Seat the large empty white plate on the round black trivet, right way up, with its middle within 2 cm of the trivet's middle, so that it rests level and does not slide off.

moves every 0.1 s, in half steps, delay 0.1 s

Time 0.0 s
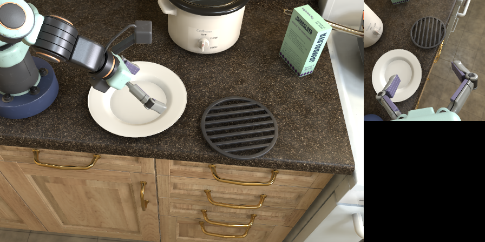C554 R487622351555579528549497413092e425540371

hold
R497502500500498497500
R492504501497494495500
R483510501493488486500
R473518500490482478493
R464524498487476472500
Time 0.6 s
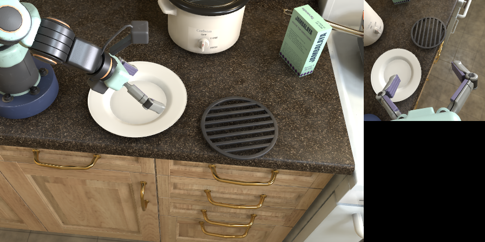C554 R486623351556577529552494415092e424540370

R459528498485472468492
R457530497484470467500
R457532500484470464491
R459532498484470464500
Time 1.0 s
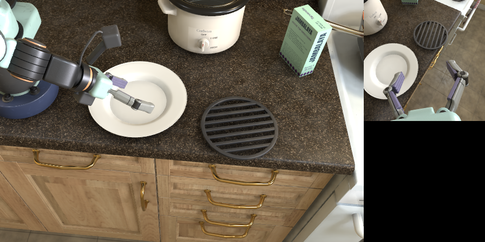C554 R480627351564570532561478424079e424542365

R457532500484470464489
R459534498484468464500
R459534498484468464489
R459536498484468464500
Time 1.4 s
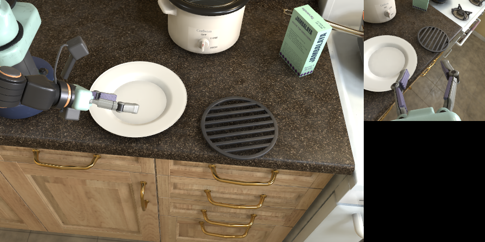C554 R473633350572559538567458438061e423548355

R459536498484468464489e476558428
R460538497484470464500e459560429
R462538498484470464490e451562432
R463538499484470464500e448564438
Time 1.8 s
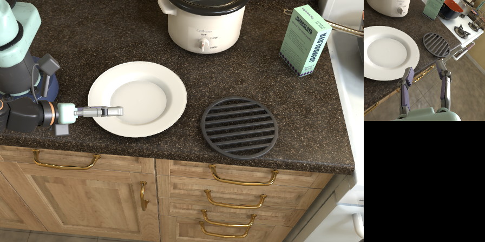C554 R466639350575548546566440455044e420557343

R463538499482468466491e451566443
R463540499482468466500e452568449
R466542499482468466494e452570455
R467542501484470464500e461572460
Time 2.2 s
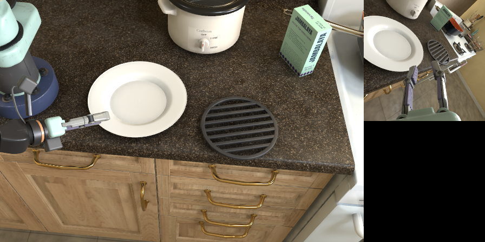C554 R460645350575537555558423473028e411568333

R469544502484470464497e460574464
R469544502484470464500e467574468
R473546503484468464500e476576473
R476548503484468464500e482576478
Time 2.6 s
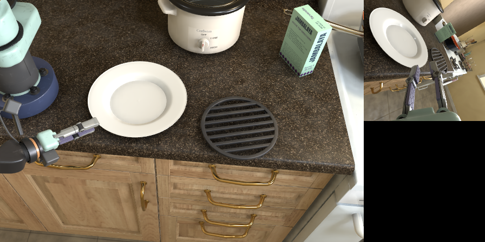C554 R455652350571528565544411490020e405580327

R480550504484470464500e482576481
R483550507484470467500e489574485
R491550508484472467500
R495542509487476472500
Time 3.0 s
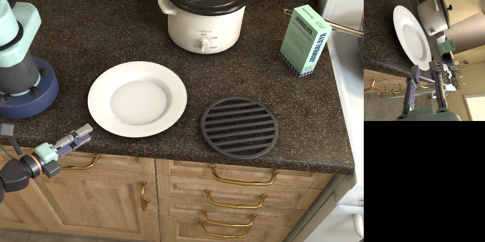C554 R451660351563520575525403505020e401593323

R499532507489482479500
R500518506492488488500e501526499
R501510501497494495500e499512499
hold
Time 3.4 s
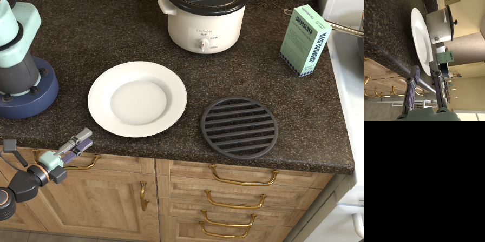C554 R451666352557518581511402514020e403601322

R500500500
hold
hold
R505508507
R509518514
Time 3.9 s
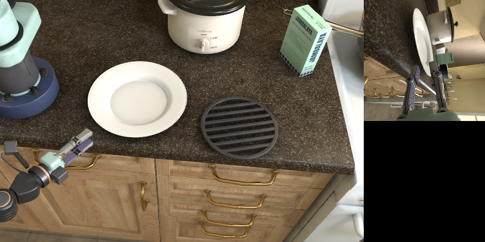C554 R451667352556517581510401514020e402602322

R520528529
R529530542
R536524553
R537514554
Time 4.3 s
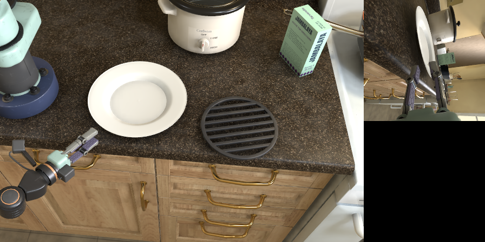C554 R453670356556517581510401514020e406604322

R534506552
R531502543
R525500535
R519500527500500500480
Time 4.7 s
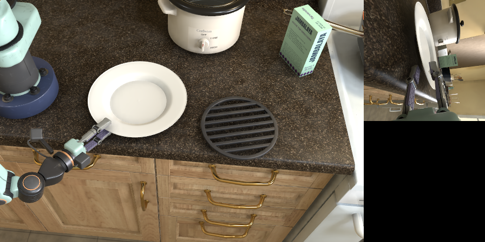C554 R459672365556517581510401514020e413605323

R512500519
R506500511
hold
R501498501
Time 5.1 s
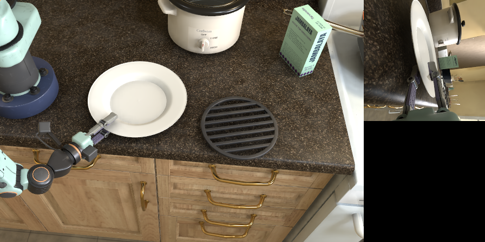C554 R462672368556517581510402514010e416604323

hold
hold
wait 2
R500486500
R503472500501500499500
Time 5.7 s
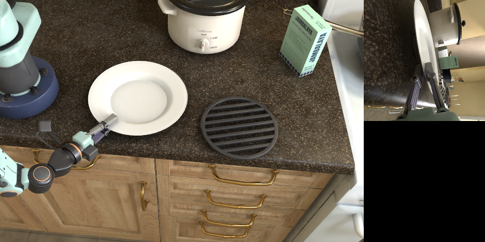C554 R462672368556517581510402514005e416604323

R508450497503500497500
R514436496508500494500
R518436495508500494500
R518448495508500494500
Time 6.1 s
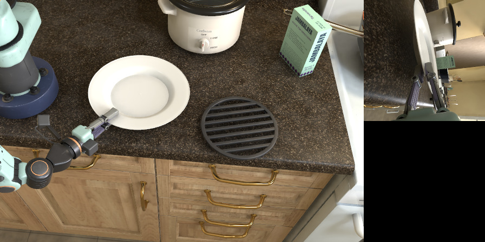C554 R463664368556517581510401514005e416598324

R514468496
hold
hold
hold
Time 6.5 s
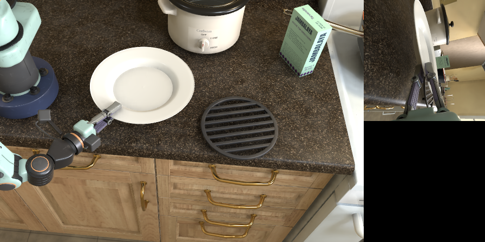C554 R466659367556515581508401512005e415595324

R500498500504500498500
hold
R500498500505500497500
hold
hold
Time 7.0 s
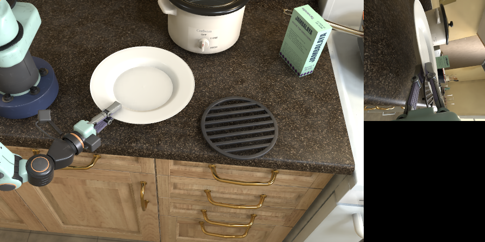C554 R466659367556514582508401511005e415595324

hold
R515496498503504497500
R535494494503512497500
R570490484503522497500
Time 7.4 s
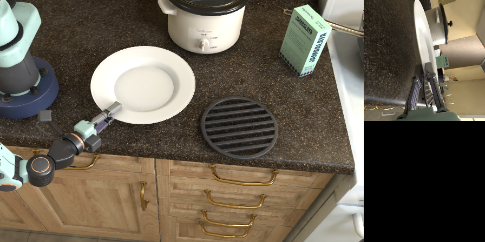C554 R467659367557513581508401511005e415595324

R601488477504532498500
R627488474504540498500
R639490473503544497500
R644496476503544497500
